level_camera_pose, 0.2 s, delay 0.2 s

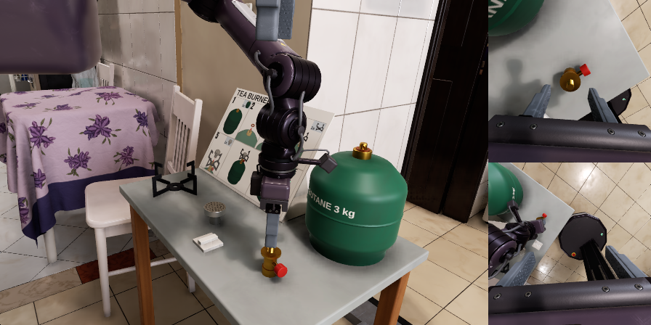R 36 -2 404, 0 100 0, -24 0 -97, 110. L 67 354 557, 0 100 0, -14 0 -99, 58. Camera 450, 1 36 93, 100 -4 0
R509499351500600500476500403110 L517588389500600500486500401058

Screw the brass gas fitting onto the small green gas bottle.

L517594389
